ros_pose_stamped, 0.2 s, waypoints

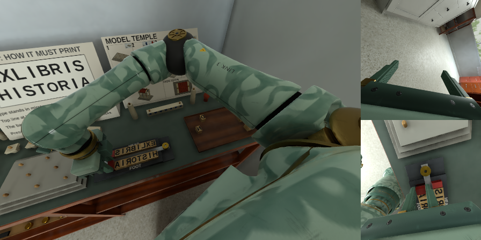R 430 53 843, 0 -1 -100, 93 -36 0, 24. L -98 413 401, -86 11 -49, -28 70 65, 110. Base. Head -38 51. Camera 186 -47 1233, 49 -39 -78, -62 -79 0
right_pose: {position: {x: 0.4304, y: 0.0534, z: 0.8428}, orientation: {x: 0.824, y: 0.566, z: -0.004, w: 0.002}}
right_gripper: {position: 0.0238}
left_pose: {position: {x: -0.0983, y: 0.4131, z: 0.4010}, orientation: {x: 0.306, y: -0.807, z: -0.235, w: 0.446}}
left_gripper: {position: 0.1100}
base: {forward: 0.0000, left: 0.0000, turn_left: 0.000}
head: {pan: -0.663, tilt: 0.893}

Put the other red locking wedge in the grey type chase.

right_pose: {position: {x: 0.4294, y: 0.0533, z: 0.8363}, orientation: {x: 0.824, y: 0.566, z: -0.003, w: 0.002}}
right_gripper: {position: 0.0000}
left_pose: {position: {x: -0.0984, y: 0.4131, z: 0.4010}, orientation: {x: 0.306, y: -0.807, z: -0.235, w: 0.446}}
base: {forward: -0.0001, left: 0.0001, turn_left: 0.000}
